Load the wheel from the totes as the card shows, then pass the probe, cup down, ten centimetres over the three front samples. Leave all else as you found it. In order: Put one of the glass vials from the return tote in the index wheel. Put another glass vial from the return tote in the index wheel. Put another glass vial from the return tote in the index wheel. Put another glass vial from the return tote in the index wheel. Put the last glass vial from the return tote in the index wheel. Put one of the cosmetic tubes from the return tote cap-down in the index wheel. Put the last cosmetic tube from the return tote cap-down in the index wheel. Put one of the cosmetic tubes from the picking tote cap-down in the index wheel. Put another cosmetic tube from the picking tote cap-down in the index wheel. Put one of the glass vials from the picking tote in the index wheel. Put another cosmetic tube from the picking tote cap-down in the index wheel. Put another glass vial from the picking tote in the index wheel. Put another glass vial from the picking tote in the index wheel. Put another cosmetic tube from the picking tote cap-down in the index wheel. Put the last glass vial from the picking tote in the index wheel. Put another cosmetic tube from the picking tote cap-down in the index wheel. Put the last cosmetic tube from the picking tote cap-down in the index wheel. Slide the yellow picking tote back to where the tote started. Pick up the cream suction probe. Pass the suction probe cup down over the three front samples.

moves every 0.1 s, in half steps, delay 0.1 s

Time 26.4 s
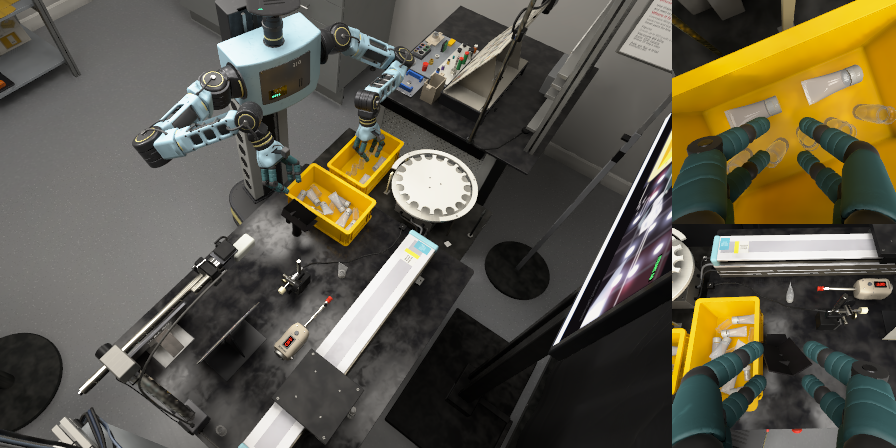C558 R478759448545582465439500421036t519474631i519526631m481526631r481474631e383745466 L547814526514597478415500448027t519522631i519479631m481477631r481522631e573774606

L499496502
L499480502
L499462502m500501500
L500442500m500503500e510480485
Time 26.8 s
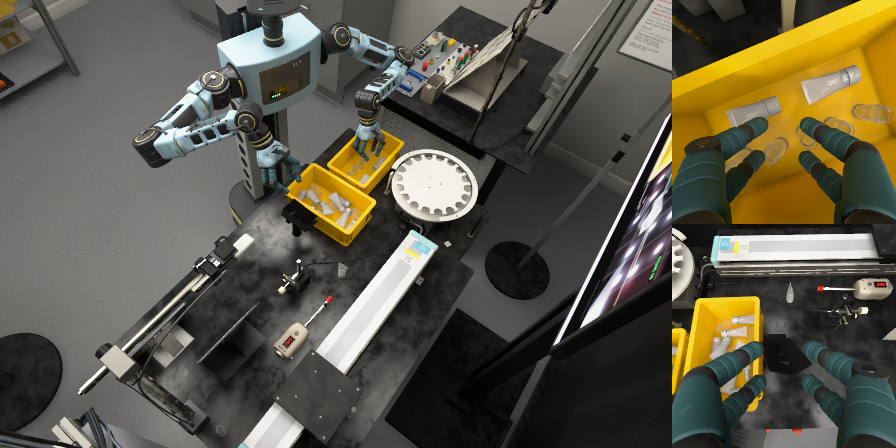C558 R478759448545582465439500421036t519474631i519526631m481526631r481474631e383745466 L547813527514597478415500448028t519522631i519478631m481473632r481523631e573774606

L500430500m500504500
L500432500
L499442502
L499464502
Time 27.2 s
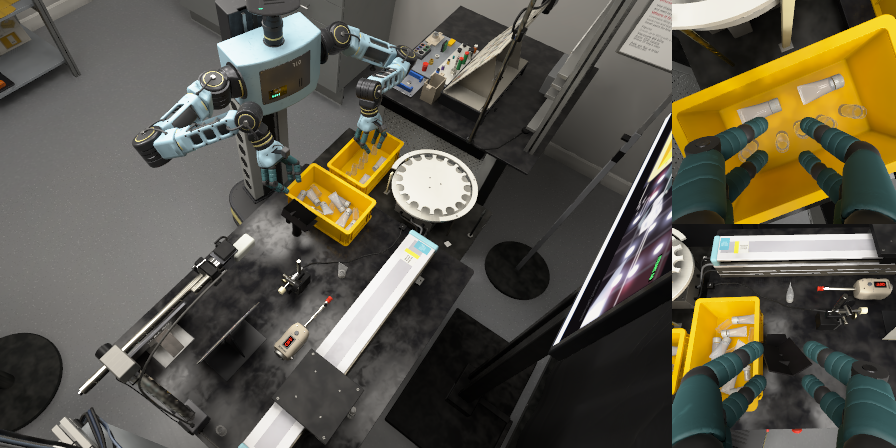C558 R478759448545582465439500421036t519474631i519526631m481526631r481474631e383745466 L547801526514596478415500448029t519522631i519478631m481477631r481523631e575770603

hold
hold
hold
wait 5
L490500479500510500500
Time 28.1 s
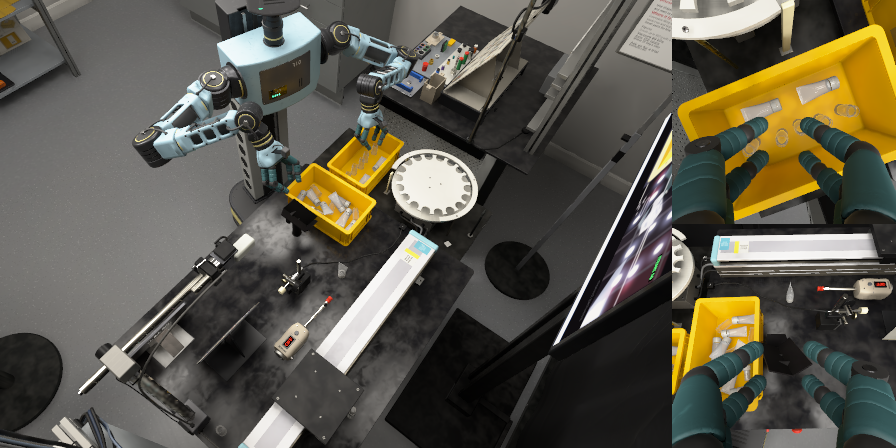C558 R478759448545582465439500421036t519474631i519526631m481526631r481474631e383745466 L547798526514597478415500448029t519522631i519478631m481477631r481523631e575769601

L483502462500518500500
L482514455500522500500
L486530466500516500500
L491554482498510499500
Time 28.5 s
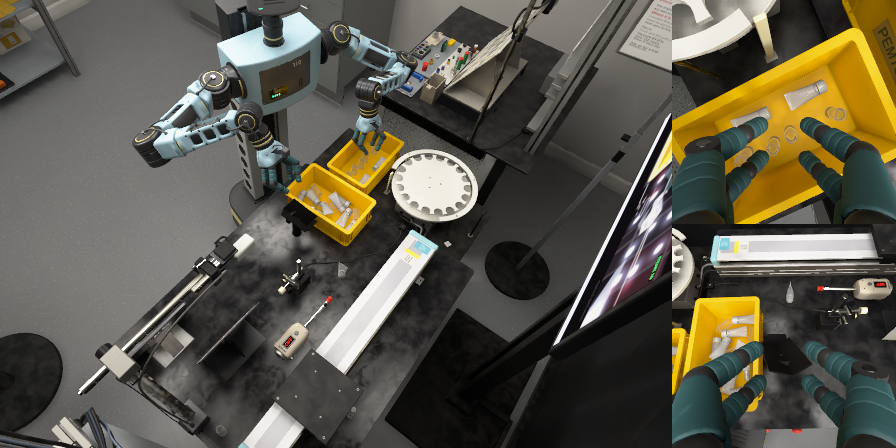C558 R478759447545582465439500421036t519474631i519526631m481526631r481474631e383745466 L544800520512597477410500456029t519522631i519478631m481477631r481523631e574771596

L496570496
L499572502
L499560502
L499536502
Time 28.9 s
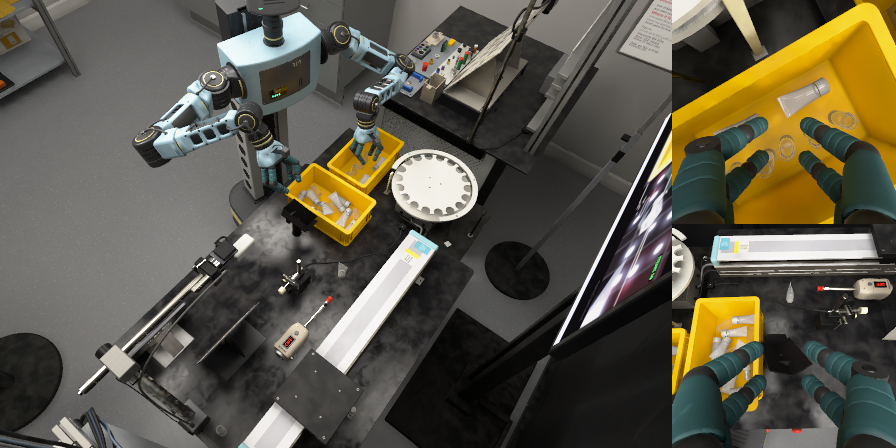C558 R478759448545582465439500421036t519474631i519526631m481526631r481474631e383745466 L544811519511597477409501459029t519522631i519478631m481477631r481523631e573775597

L499516502
hold
Lt500494500i500505500m500506500r500496500
hold
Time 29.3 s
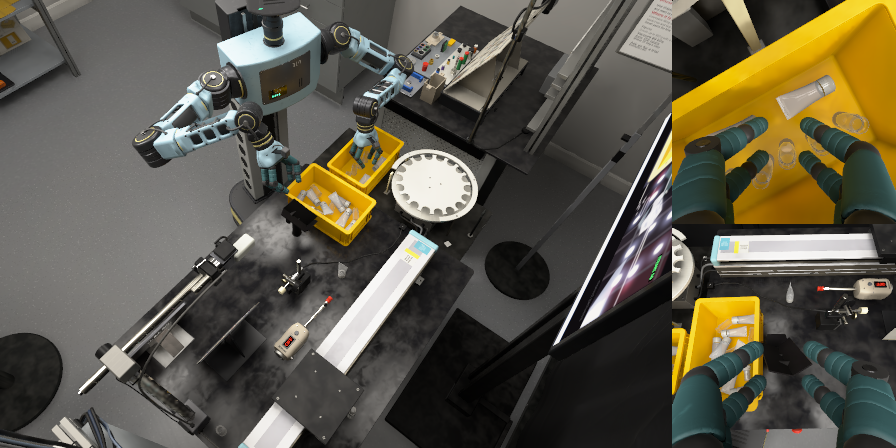C558 R478759448545582465439500421036t519474631i519526631m481526631r481474631e383745466 L543814519511597476409501459028t519522631i519478631m481477631r481523631e572776598

Lt500494500i500505500m500506500r500496500
Lt500494500i500505500m500506500r500496500
Lt500494500i500505500m500506500r500496500
Lt500494500i500505500m500506500r500496500
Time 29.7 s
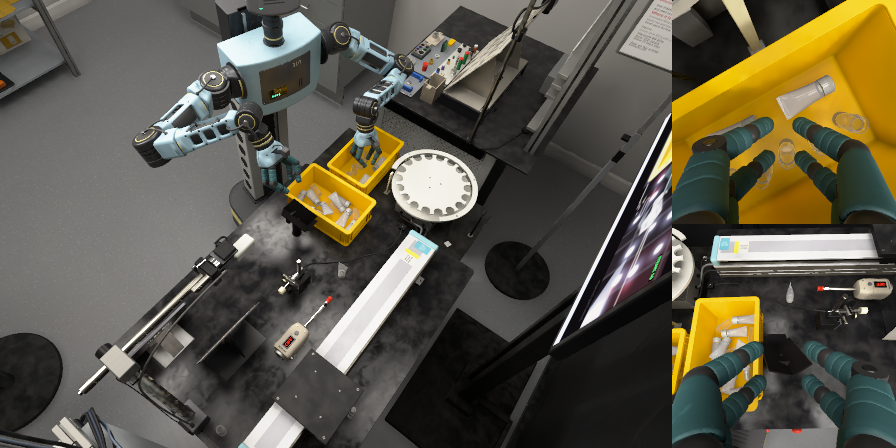C558 R478759448545582465439500421036t519474631i519526631m481526631r481474631e383745466 L544814519511596476409500459014t519514631i519484631m481484631r481518631e572776598

Lt500494500i500505500m500506500r500496500
Lt500494500i500505500m500506500r500496500
Lt500494499i500505500m500506499r500496500
Li500505500m500501499r500501500
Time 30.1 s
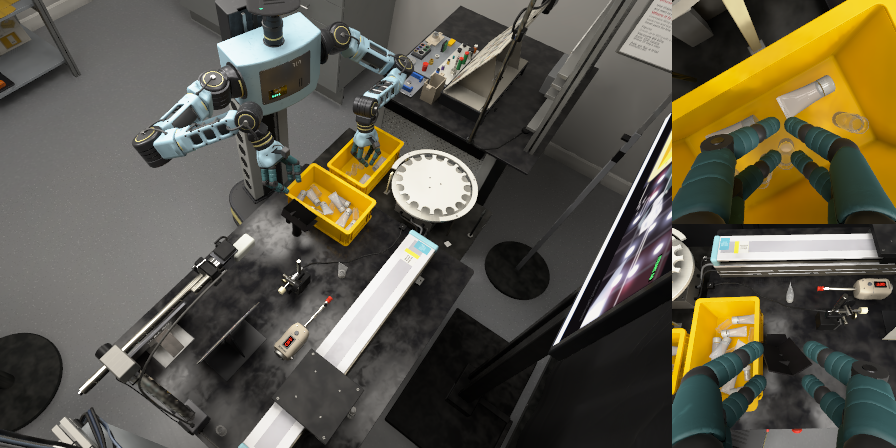C558 R478759448545582465439500421036t519474631i519526631m481526631r481474631e383745466 L544814519511596476409500459001t519507631i519489631m481490632r481514631e572776598

Lt500498500i500505500r500501500
Li500501499m500502499r500498499
Lt500497499i500505498m500507498r500493498
Li500505497
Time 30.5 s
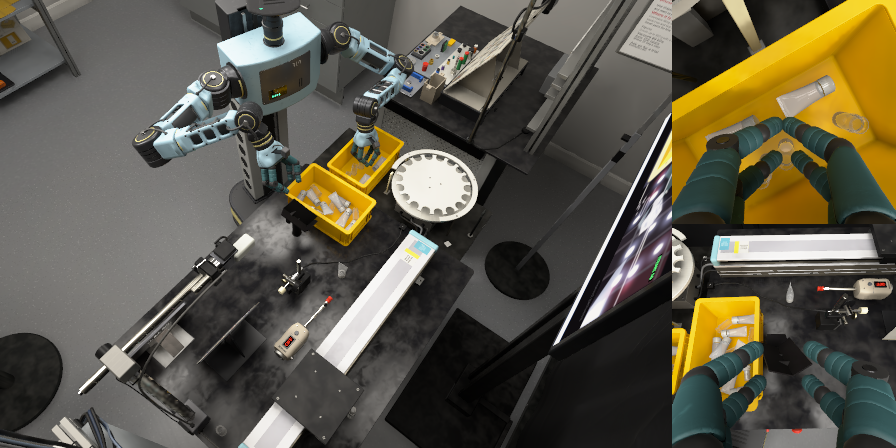C558 R478759448545582465439500421036t519474631i519526631m481526631r481474631e383745466 L544814519511596476409500459000t519505632i519491631m481491631r481515631e572776598

Lt500496498
Lr500496499
Li500505498
hold
Lt500502499i500500499m500497500r500501500
Lt500511500i500492500m500488501r500508501
Lt500517500i500486500m500483501r500512501
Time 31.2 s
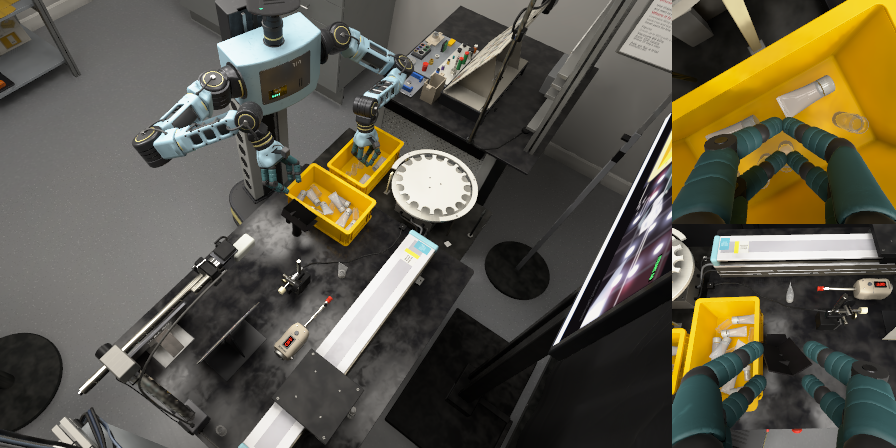C558 R478759448545582465439500421036t519474631i519526631m481526631r481474631e383745466 L544814519511596476409500459000t519506631i519491631m481495630r481510630e572776598

Lt500515501m500484501r500512501
Lr500511500
Lt500504500r500508500
hold
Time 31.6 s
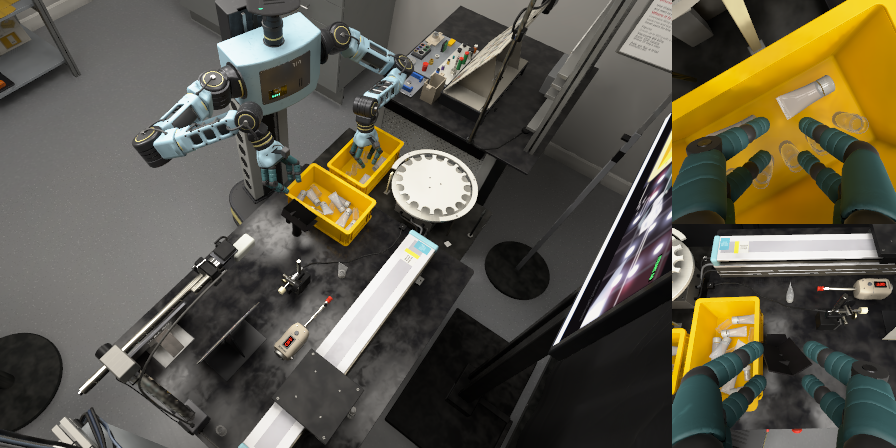C558 R478759448545582465439500421036t519474631i519526631m481526631r481474631e383745466 L543814519511596476409500459028t519522631i519478631m481478631r481524631e572776598

L499498502
L499482502
L499462502r500500501
L499440502r500497500
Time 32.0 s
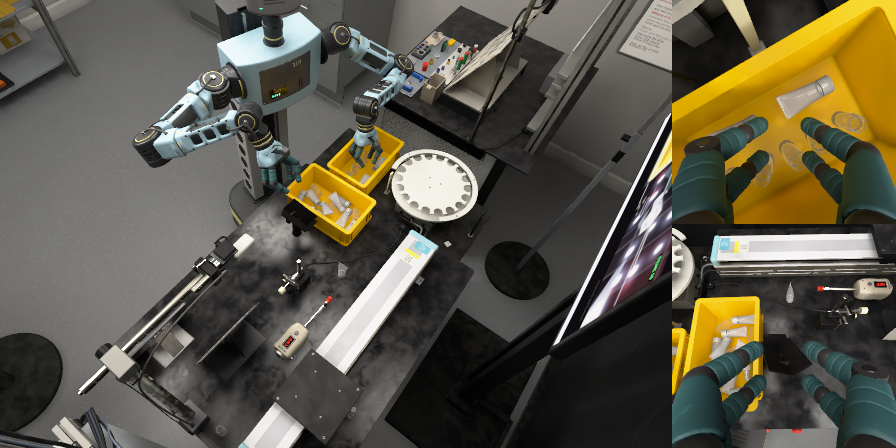C558 R478759448545582465439500421036t519474631i519526631m481526631r481474631e383745466 L543813519511596476409500459029t519523631i519478631m481477631r481526631e572776598

L499430502e511476479
L499432502r500497500
L499442502r500498500
L499464502
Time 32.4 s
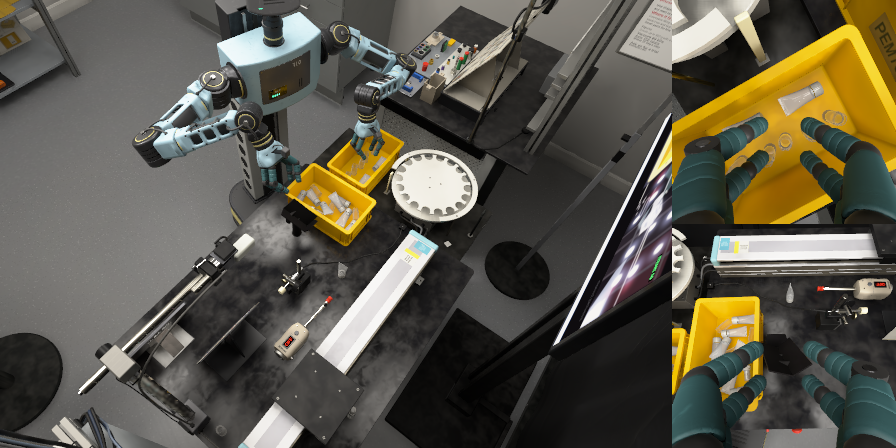C558 R478759448545582465439500421036t519474631i519526631m481526631r481474631e383745466 L543801519511596476409500459029t519523631i519478631m481477631r481524631e574773595

hold
hold
hold
hold
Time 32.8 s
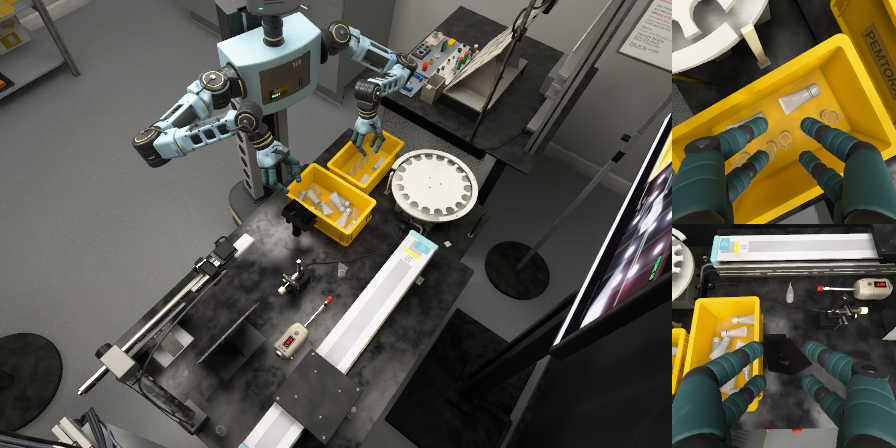C558 R478759448545582465439500421036t519474631i519526631m481526631r481474631e383745466 L543798519511596476409500459029t519523631i519478631m481477631r481523631e574771593

L498516504
L496534504
L496544504
L498544504
L499544502
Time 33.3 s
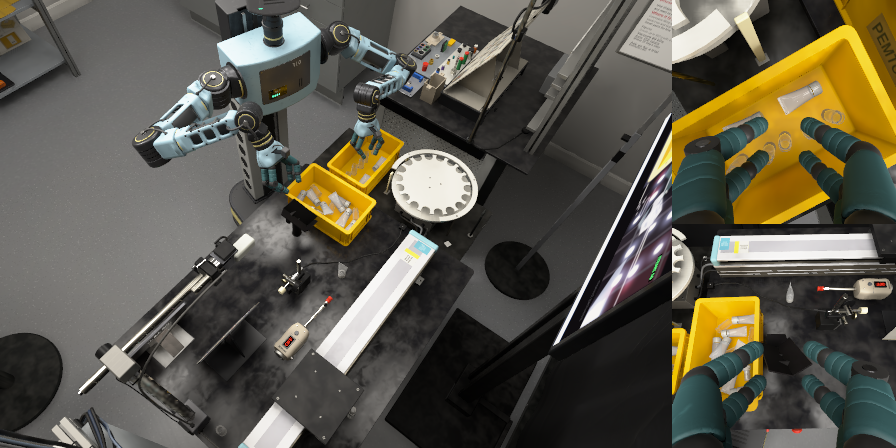C558 R478759448545582465439500421036t519474631i519526631m481526631r481474631e383745466 L543803519511597476409500459029t519523631i519478631m481477631r481523631e574773595

L499546502
L499546502
L499540502
L498526504
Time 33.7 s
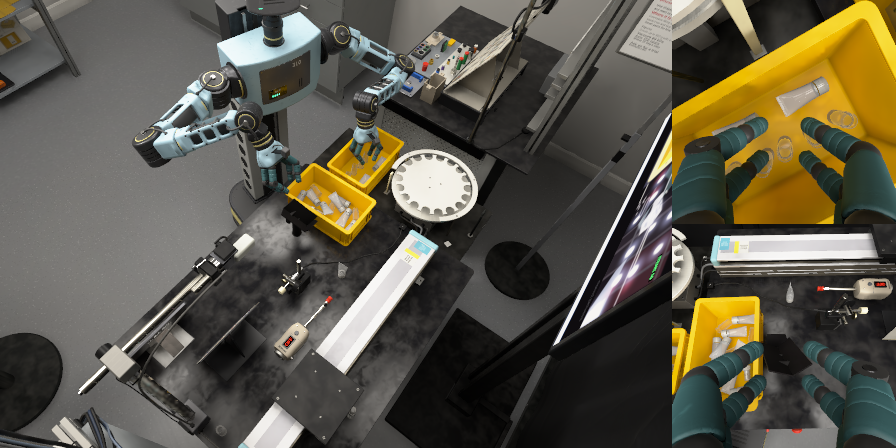C558 R478759448545582465439500421036t519474631i519526631m481526631r481474631e383745466 L543812519511597476409501459029t519523631i519478631m481477631r481523631e572776598

L498512504
hold
Lt500495500i500505500m500505500r500495500
hold
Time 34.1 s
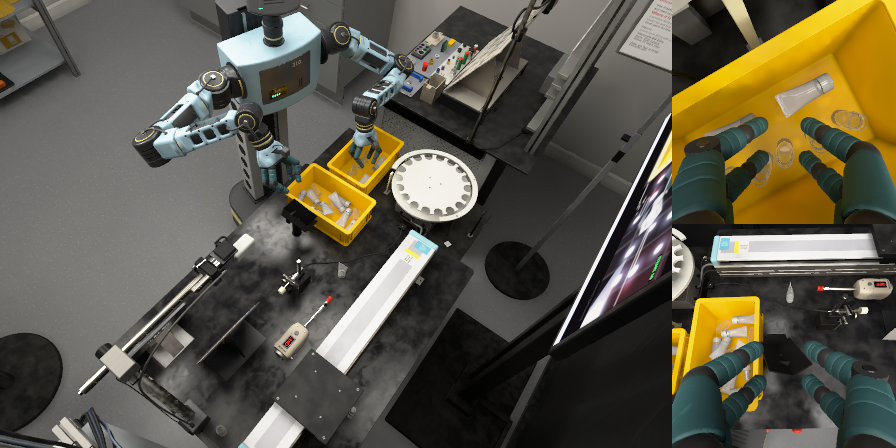C558 R478759448545582465439500421036t519474631i519526631m481526631r481474631e383745466 L543814519511596476409501459029t519523631i519478631m481477631r481523631e572776598

Lt500495500m500505500r500495500
Lt500495500i500505500m500505500r500495500
Lt500495500i500504500m500505500r500495500
Lt500495500i500504500m500505500r500495500
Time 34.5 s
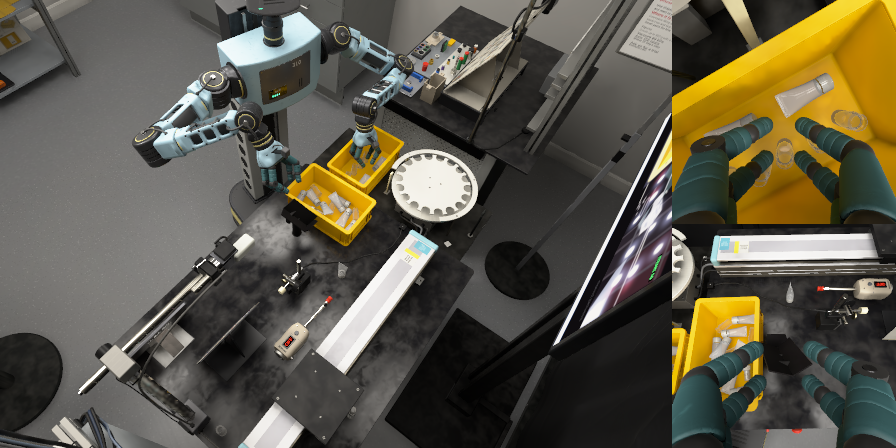C558 R478759448545582465439500421036t519474631i519526631m481526631r481474631e383745466 L543814519511596476409500459018t519517631i519483631m481482631r481518631e572776598

Lt500495500i500505500m500505500r500495500
Lt500495500m500505500r500495500
Lt500495500i500505500m500505500r500495500
Lt500495500i500505500m500501500r500501500
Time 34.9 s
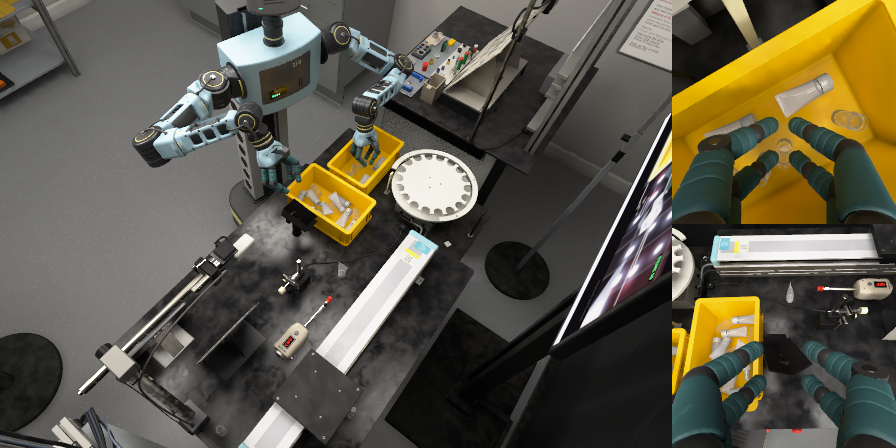C558 R478759448545582465439500421036t519474631i519526631m481526631r481474631e383745466 L543814519511596476409500459007t519511631i519488631m481488631r481513631e572776598

Lt500495500r500501500
Li500505500m500499499
Lt500499500i500501500m500503499r500497499
Lt500497498i500506497m500508497r500492497
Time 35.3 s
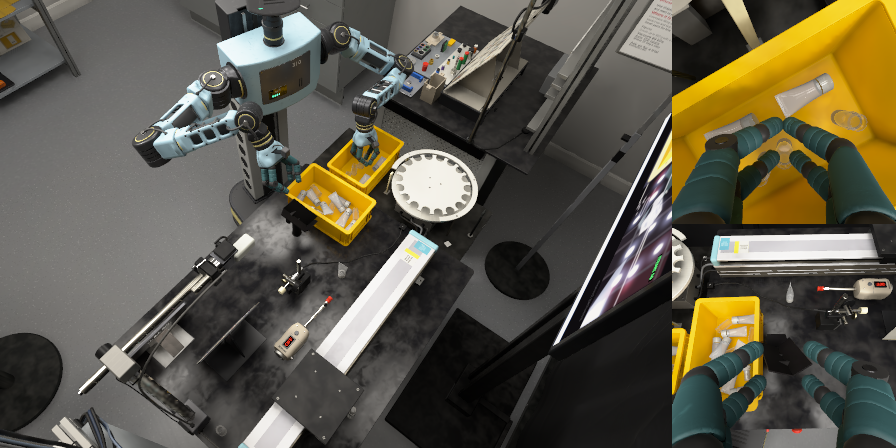C558 R478759448545582465439500421036t519474631i519526631m481526631r481474631e383745466 L543814519511596476409500459000t519506631i519492631m481488631r481513632e572776598

Li500504498m500507498r500493498
Li500505498m500506498r500494498
Lt500497499
hold
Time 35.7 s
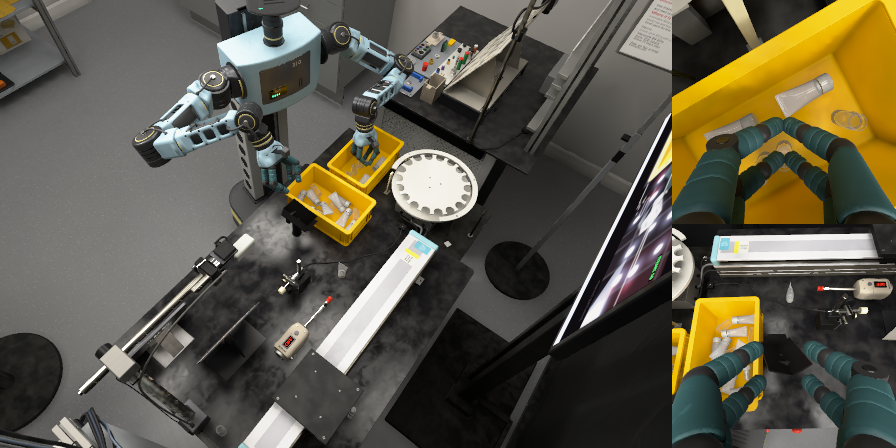C558 R478759448545582465439500421036t519474631i519526631m481526631r481474631e383745466 L543814519511596476409500459000t519505631i519493631m481494630r481508630e572776598

Li500504498
Lt500502499i500500499m500498500r500502500
Lt500511500i500491500m500490501r500509501
Lt500516500i500486500m500485501r500514501
Lt500514500i500486500m500486501r500513501
Lt500508500i500491500
hold
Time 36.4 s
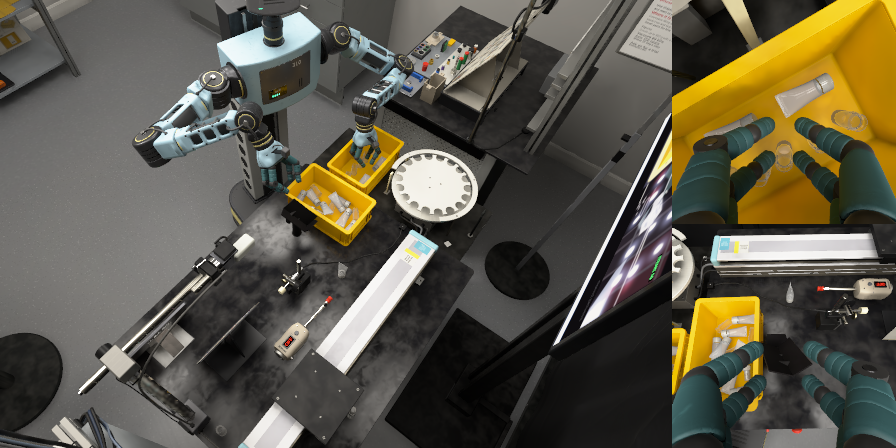C558 R478759448545582465439500421036t519474631i519526631m481526631r481474631e383745466 L543814519511596476409500459021t519519631i519482631m481482631r481519631e572776598

hold
L499496502
L499482502
L500462500
